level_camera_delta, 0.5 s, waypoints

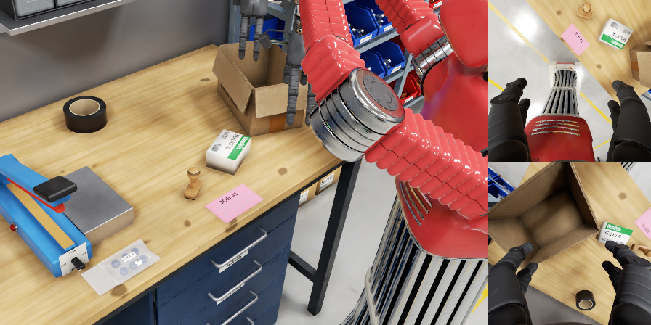R 68 676 1322, 0 100 0, -8 0 -100, 111, tips 18 -63 147, 18 63 147, -18 63 147, -18 -63 147. L 153 597 945, 0 100 0, 1 0 100, 126, tips 18 74 147, 18 -74 147, -18 -74 147, -18 74 147. Camera 928, 5 63 77, 100 -7 0

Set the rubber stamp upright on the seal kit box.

R456518392500520500469t500513500i500479500m500479500r500521500 L528500459500500500500
